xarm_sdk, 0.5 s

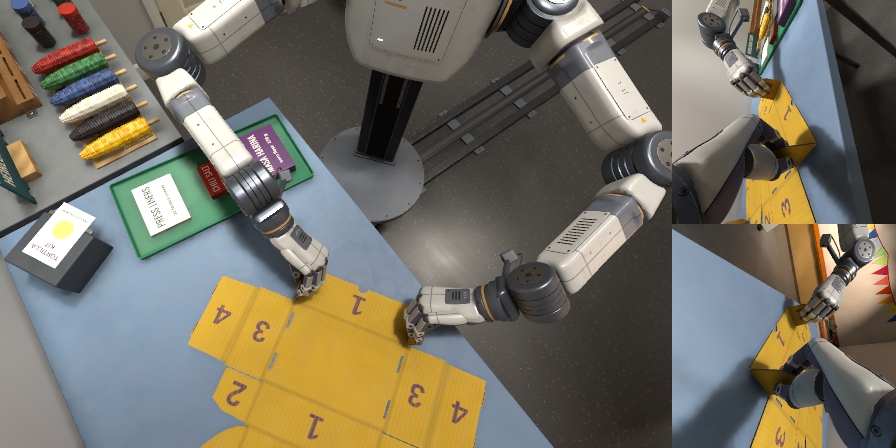R 632 -75 845, 50 2 -86, 5 100 6, 0, tips 15 38 124, 20 51 125, 4 51 125, -13 50 122, -29 50 109. L 656 165 846, 49 -11 -86, 13 99 -6, 0, tips 15 -40 125, 21 -53 125, 4 -53 125, -13 -52 121, -28 -50 109. Base. Camera 766 -9 1537, -36 -5 -93, -26 96 5
right.set_servo_cartesian([632.2, -75.5, 844.6, 176.3, 30.1, 175.4])
right.set_gripper_position(0)
right.move_thumb(15.2, 37.6, 124.4)
right.move_index(20.4, 51.1, 124.8)
right.move_middle(3.8, 51.0, 125.2)
right.move_ring(-13.0, 50.5, 121.5)
right.move_little(-28.6, 50.4, 109.3)
left.set_servo_cartesian([655.9, 164.5, 845.6, -176.1, 30.1, 174.6])
left.set_gripper_position(0)
left.move_thumb(15.2, -40.1, 125.0)
left.move_index(20.7, -53.4, 124.9)
left.move_middle(4.0, -52.8, 125.4)
left.move_ring(-13.0, -52.1, 121.2)
left.move_little(-28.0, -50.4, 109.3)
base.move(0.0, 0.0, 0.0)

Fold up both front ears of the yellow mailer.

right.set_servo_cartesian([626.4, -67.3, 844.7, 175.9, 30.1, 174.5])
right.move_thumb(15.9, 56.8, 116.9)
right.move_index(20.4, 48.1, 122.8)
right.move_middle(4.1, 48.3, 123.9)
right.move_ring(-12.4, 47.0, 120.0)
right.move_little(-27.8, 49.1, 108.5)
left.set_servo_cartesian([648.5, 171.6, 844.6, -175.9, 29.7, 174.7])
left.move_thumb(18.0, -61.1, 116.8)
left.move_index(20.3, -47.2, 122.6)
left.move_middle(4.8, -48.0, 122.8)
left.move_ring(-12.4, -49.4, 119.8)
left.move_little(-27.0, -49.7, 108.8)
